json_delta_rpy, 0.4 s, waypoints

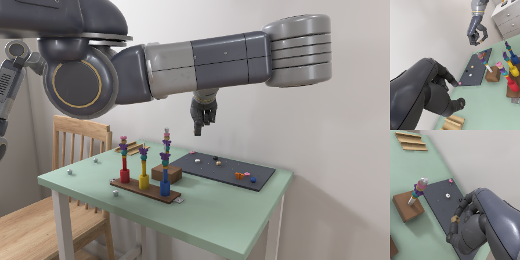R 494 -169 159, 3 1 -100, 86 51 3, 4, tips 18 33 106, 18 59 108, 6 46 63, -10 42 56, -22 41 51. L 399 184 242, 25 -36 -90, -51 74 -44, 14, tips 15 -27 125, 15 -68 126, 6 -44 74, -10 -40 66, -22 -39 60. Base. Camera -215 -558 391, 84 47 -26, 49 -87 2

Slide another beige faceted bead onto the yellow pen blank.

{"right": {"position": {"x": -92.8, "y": 88.8, "z": 18.3}, "rotation": {"roll": -0.1, "pitch": 0.5, "yaw": -0.5}, "grip": 0.00, "thumb": {"thumb_x": 0.1, "thumb_y": 4.1, "thumb_z": -2.2}, "index": {"index_x": 1.1, "index_y": -6.8, "index_z": -3.1}, "middle": {"middle_x": 0.0, "middle_y": 0.1, "middle_z": 0.0}, "ring": {"ring_x": -0.1, "ring_y": 0.2, "ring_z": -0.1}, "little": {"little_x": 0.4, "little_y": 0.0, "little_z": -0.1}}, "left": {"position": {"x": 0.0, "y": 0.2, "z": 0.0}, "thumb": {"thumb_x": 0.2, "thumb_y": 0.0, "thumb_z": 0.0}, "index": {"index_x": -0.2, "index_y": 0.3, "index_z": -0.1}, "middle": {"middle_x": -0.1, "middle_y": 0.5, "middle_z": 0.1}, "ring": {"ring_x": 0.0, "ring_y": 0.2, "ring_z": -0.3}, "little": {"little_x": 0.2, "little_y": 0.0, "little_z": 0.1}}}
